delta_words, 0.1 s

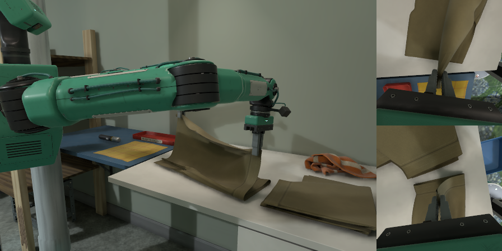R 230 248 810, -6 100 -7, -70 -9 -71, 6. L -32 177 1151, -6 100 -7, -69 -9 -72, 11. Base. Camera 383, 0 19 98, 100 0 0

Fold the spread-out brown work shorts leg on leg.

R right 11 down 16 away 10 tipleft 1 open 1 L right 16 down 26 away 15 tipaway 0 close 3 B500500500
